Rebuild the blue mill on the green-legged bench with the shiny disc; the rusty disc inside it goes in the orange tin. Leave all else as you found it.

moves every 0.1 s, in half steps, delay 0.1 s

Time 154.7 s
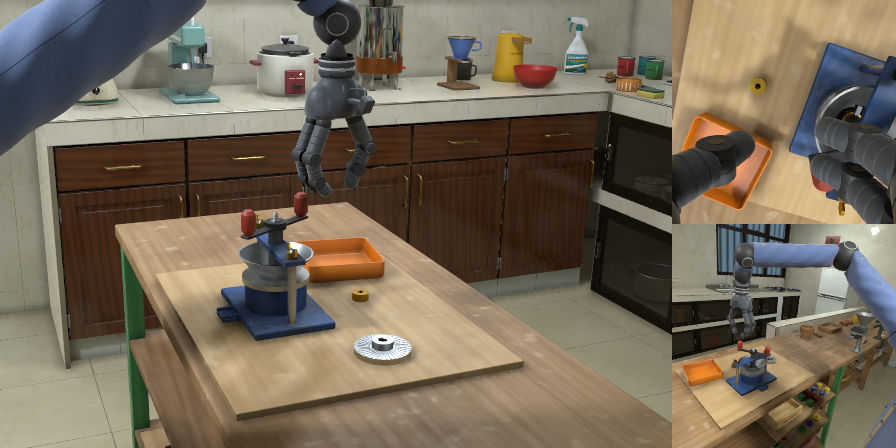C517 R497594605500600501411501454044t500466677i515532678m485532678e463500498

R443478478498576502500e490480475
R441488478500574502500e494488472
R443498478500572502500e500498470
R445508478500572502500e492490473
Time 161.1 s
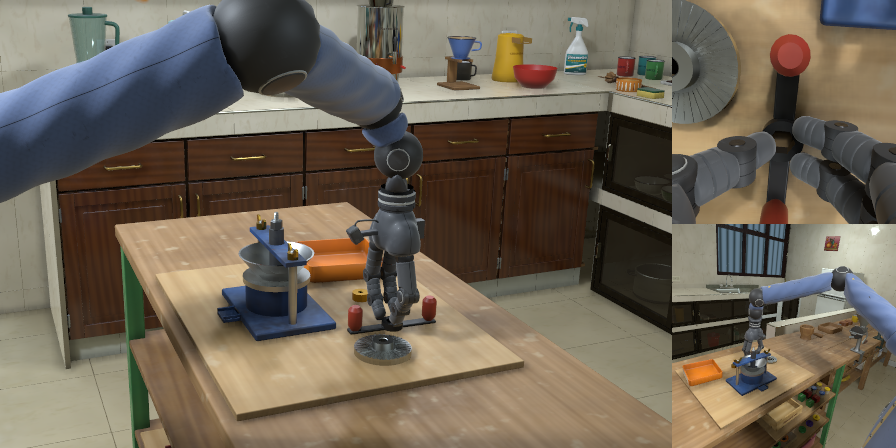C517 R524644581500600500463500593011t500482675i515516678m485516678e478524487

R498476500500502500500t500492502i500509501m500508501
R496456502500506500500t500494501i500507501m500506501
R492438505500518500500i500502500
R487428509500530500500e488476503
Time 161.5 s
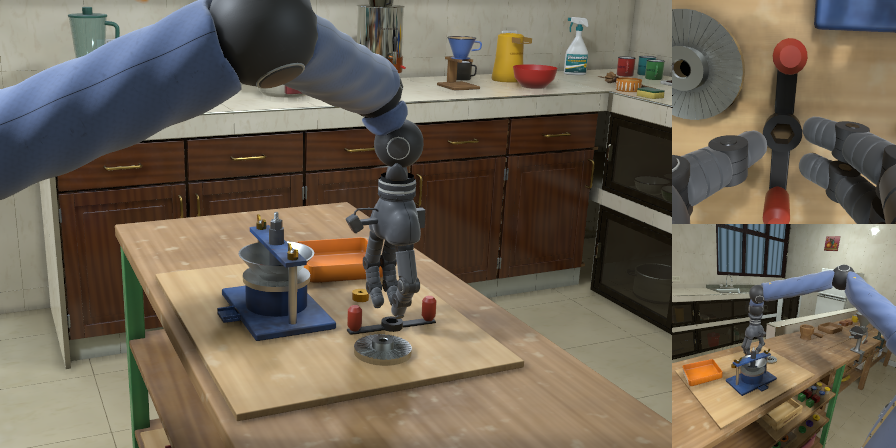C517 R524636581499600500469500595026t500475677i515524678m485524678e477521485

R479424513500534500500e485472507
R471428516500534500500e487476509
R462434521500534500500e483470513
R456440525500534502500e477456520
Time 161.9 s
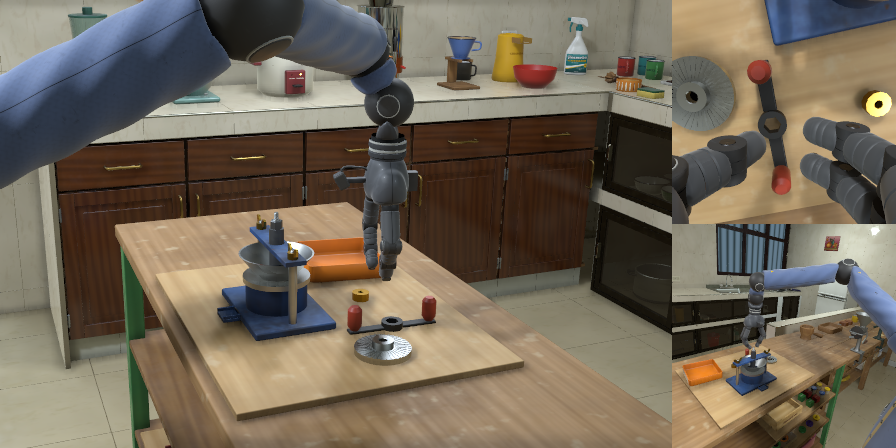C517 R518621585500600500495500600026t500475676i515523678m485524678e472513486

R448444528500534502500e479462521
R444450532500534500500e477464520
R441458534500534500500e474464524
R439462534500534502500e482476521
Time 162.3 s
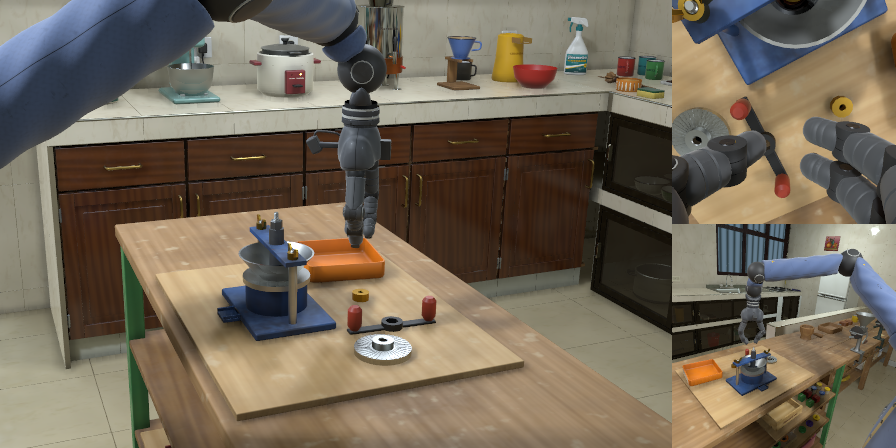C517 R508611590500600500519500598026t500475676i515523678m485524678e468505488

R437470536500534502500e495490520
R437474538500534502500e488482521
R433476539500534502500e478474525
R431480539500534500500e486486523
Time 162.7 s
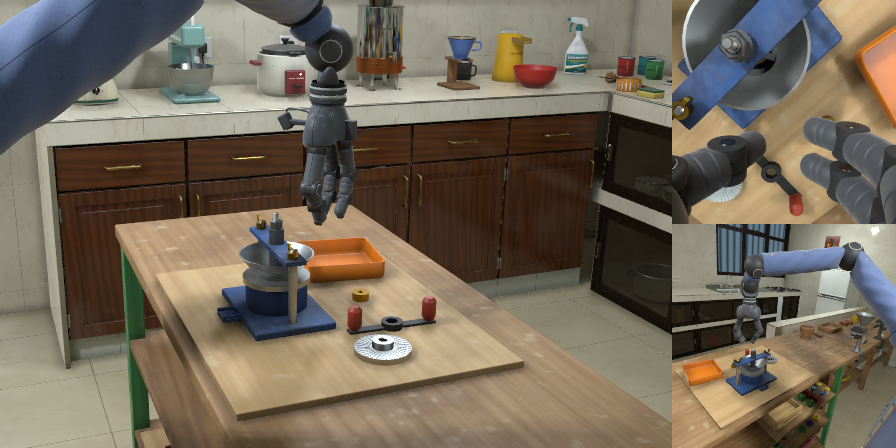C517 R492605599499600500547501588026t500475676i515523678m485524678e462497494

R431484539500534500500e496498522
R433490537500534502500e502504522
R433496539502534502500e504510524
R433500537502532500500
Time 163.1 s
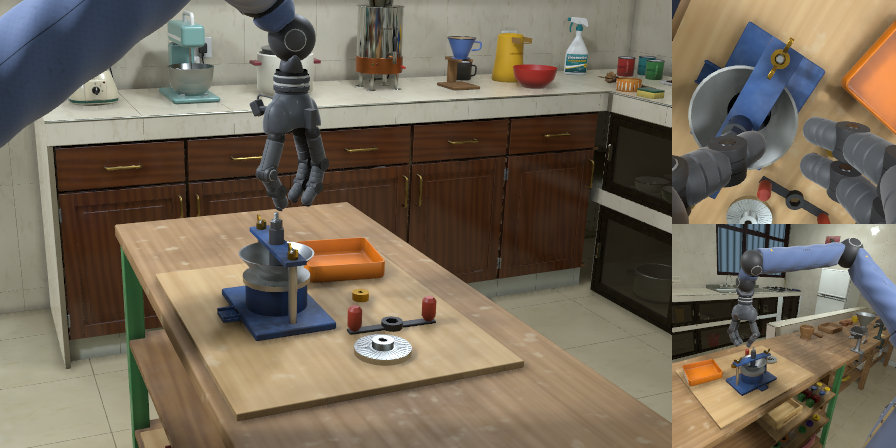C517 R478603608500600500569500573026t500475676i515523678m485524678e461497499

R442506532500528500500
R458510525500522502500
R477508514500512502500
hold
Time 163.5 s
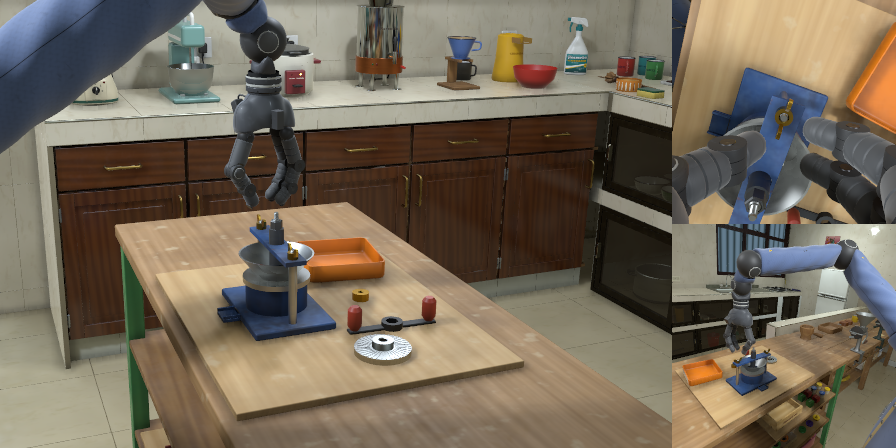C517 R469605613500600500580500560026t500475676i515523678m485524678e462499504

hold
hold
hold
R496520502500502500500t500505500i500496501m500495500
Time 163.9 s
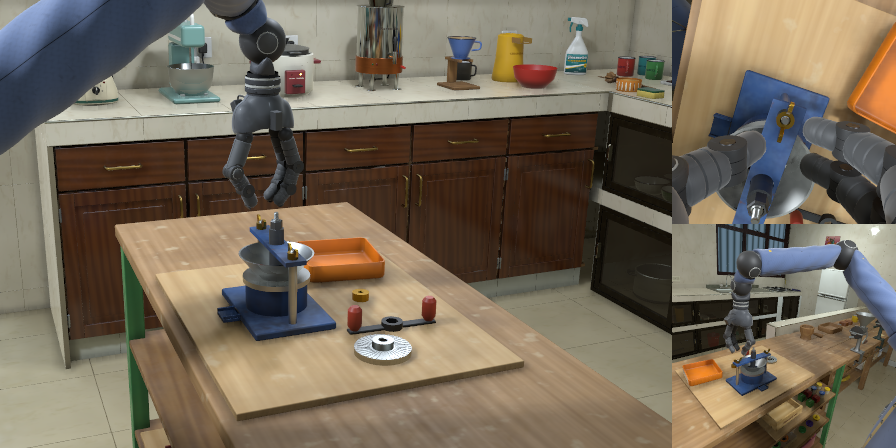C517 R469605613499600500580501560026t500475676i515523678m485524678e462499503

R496542502e516522507
R498546502i500496500m500495500
R498534502m500498499
R496518500t500510496i500492497m500492497
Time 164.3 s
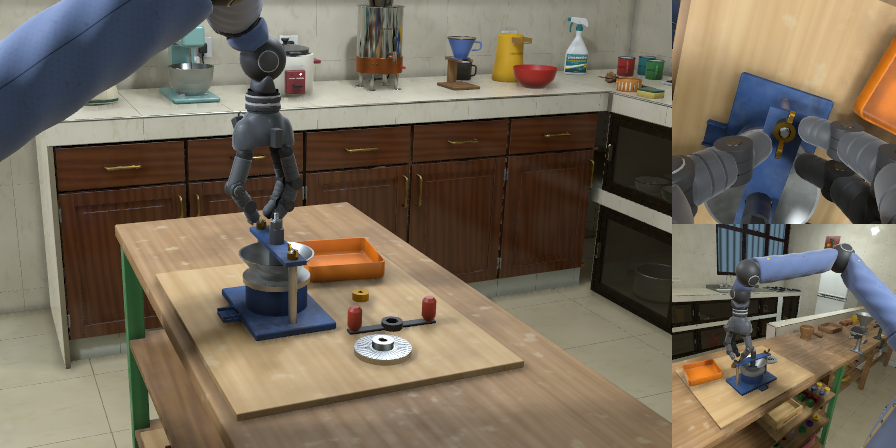C517 R469614613499600500580501560017t500480676i515520678m485519678e465504505

R496504500t500503499i500497499m500497499
Rt500509497i500493498m500492498
Rm500495499
Rt500502500i500497500m500498500
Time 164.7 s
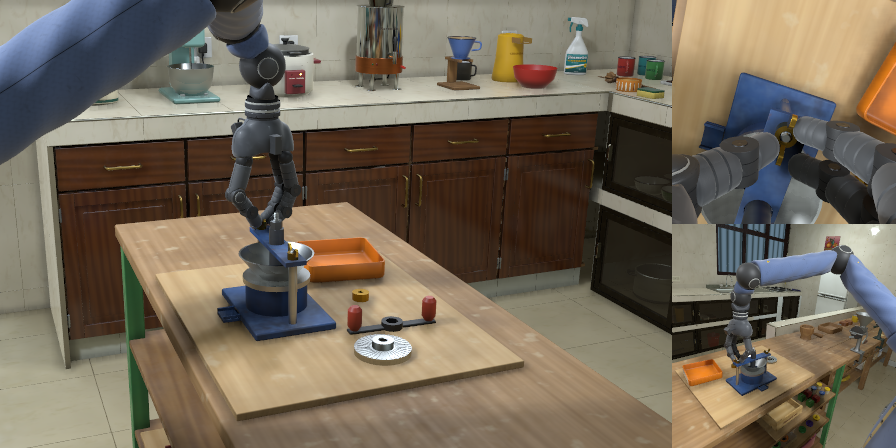C517 R469615613499600500580501560005t500486674i515515677m485512676e466504505

R498498502500498500500t500499501m500501501
R498498502500492500500t500500501
R498498502498476498500t500501500
R498498502498460498500i500497499m500499500
